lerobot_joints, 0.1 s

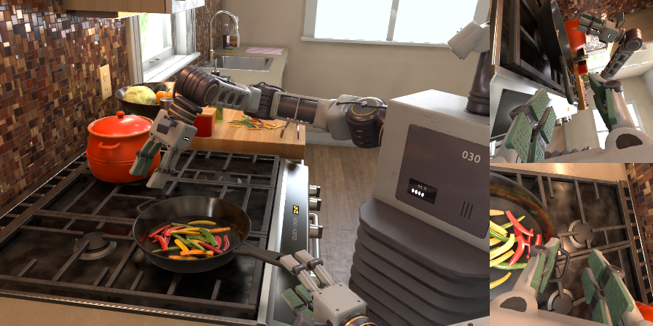R joints 60 81 -42 115 73 -84 9, 581 -447 172, 53 -9 -84, 28 -92 27, 45. L joints 116 34 -139 104 -139 -53 -40, 495 -40 110, -20 -97 -9, 3 -10 99, 60. Torso joints 282. Camera 929 359 592, -56 -72 -41, -80 60 3
{"right_j1.pos": 60.3, "right_j2.pos": 81.0, "right_j3.pos": -41.7, "right_j4.pos": 114.7, "right_j5.pos": 72.7, "right_j6.pos": -84.0, "right_j7.pos": 9.0, "right_grip.pos": 40, "left_j1.pos": 115.6, "left_j2.pos": 34.1, "left_j3.pos": -139.0, "left_j4.pos": 103.7, "left_j5.pos": -139.5, "left_j6.pos": -52.8, "left_j7.pos": -39.8, "left_grip.pos": 54, "t1.pos": 282.3}

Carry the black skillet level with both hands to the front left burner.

{"right_j1.pos": 62.5, "right_j2.pos": 79.1, "right_j3.pos": -40.6, "right_j4.pos": 114.0, "right_j5.pos": 73.0, "right_j6.pos": -87.7, "right_j7.pos": 8.8, "right_grip.pos": 40, "left_j1.pos": 118.3, "left_j2.pos": 36.0, "left_j3.pos": -140.6, "left_j4.pos": 103.7, "left_j5.pos": -141.1, "left_j6.pos": -55.2, "left_j7.pos": -37.4, "left_grip.pos": 54, "t1.pos": 282.0}
